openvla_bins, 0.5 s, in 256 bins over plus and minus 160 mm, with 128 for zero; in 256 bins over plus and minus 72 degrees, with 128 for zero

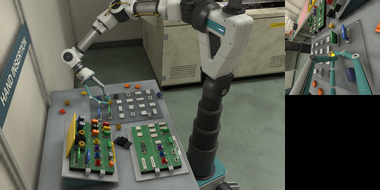R -176 28 1347, 66 75 9, -55 39 74, 14, tips 0 15 189, 12 6 200, -10 6 201. Base. Camera 892, -1 -79 -61

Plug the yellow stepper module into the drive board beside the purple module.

125 110 150 175 127 146 0 128 128 128 128 128 128 128 128 128 128 128 128
